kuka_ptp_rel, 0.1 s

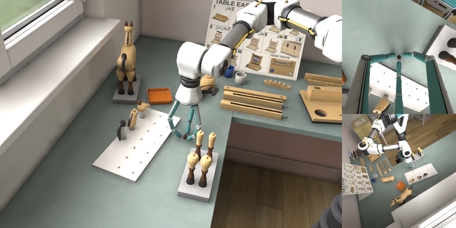R joints 96 53 -103 125 81 -79 -10, 516 -190 758, 0 0 -100, 12 99 0, 23, tips 0 -18 199, 16 9 199, -16 9 199. Torso joints 248. Base. Camera 366 727 1535, 17 -78 -60, -97 -25 5

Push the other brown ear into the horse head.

GRIP(23.3)
